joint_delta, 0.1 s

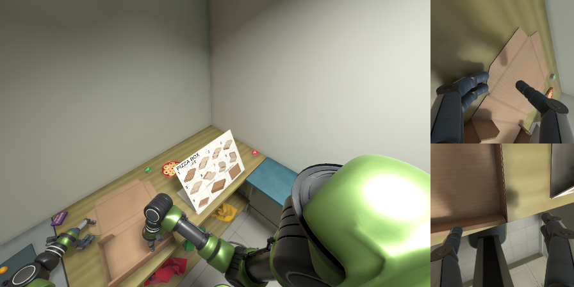R joints -30 5 111 25 -103 122, 425 -7 942, 3 -23 -97, 11 -97 24, 126, tips 0 -78 144, 12 74 147, -12 74 147. L joints 24 13 76 78 -64 89, 659 294 901, 52 -35 -77, 55 -55 63, 46, tips 0 32 145, 12 -31 146, -12 -31 146. Torso joints 686. Base. Head -33 41. Camera 100 -46 1700, 63 -41 -66, -54 -84 0

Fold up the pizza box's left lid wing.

R486497483469502502495t500503502i500500500m500499499 L500502499499499502501t500500500i500500500m500500500 T499 B500500500
